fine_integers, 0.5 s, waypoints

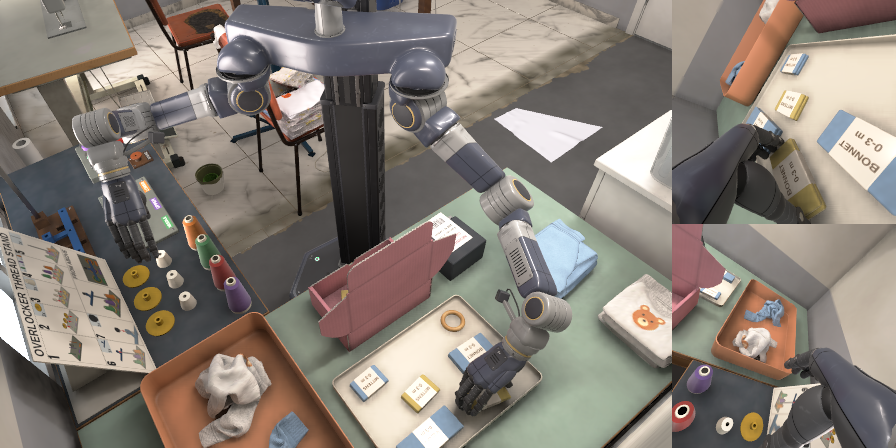R 502 -292 295, 0 0 -100, 82 57 0, 96, tips 15 -12 123, 21 106 124, 4 106 125, -13 107 122, -28 104 102. L 572 444 29, 19 12 -97, -55 83 0, 96, tips 15 9 124, 21 -103 125, 4 -102 125, -12 -97 121, -27 -95 107. Base. Camera 1034 331 1077, -61 -23 -76, -26 96 -8
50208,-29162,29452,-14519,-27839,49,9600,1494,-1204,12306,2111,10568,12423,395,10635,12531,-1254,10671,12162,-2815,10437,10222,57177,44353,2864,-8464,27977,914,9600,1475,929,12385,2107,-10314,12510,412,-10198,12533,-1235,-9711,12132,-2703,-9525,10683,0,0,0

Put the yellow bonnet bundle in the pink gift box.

50198,-29160,29469,-14518,-27837,54,9600,1492,-1200,12307,2112,10562,12425,393,10631,12533,-1256,10666,12164,-2816,10434,10224,54283,38963,20376,-8155,28025,827,8209,1480,-260,12688,2102,-9814,12677,415,-9680,12556,-1240,-9691,12135,-2748,-9757,10570,-15,-4,1
